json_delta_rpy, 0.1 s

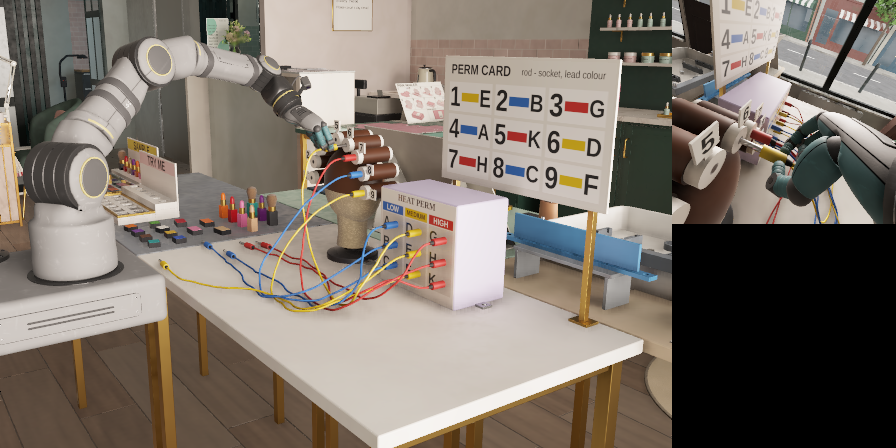R 616 102 257, 47 -4 -88, -9 -100 0, 3, tips 14 27 91, 15 48 92, 6 38 53. Base. Camera -203 -1170 486, 53 81 -25, 83 -55 0

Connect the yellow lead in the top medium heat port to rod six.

{"arm": {"position": {"x": 0.4, "y": 0.2, "z": 0.8}, "grip": 0.00, "thumb": {"thumb_x": 0.0, "thumb_y": 1.6, "thumb_z": -0.5}, "index": {"index_x": 0.4, "index_y": -2.3, "index_z": -1.1}}}
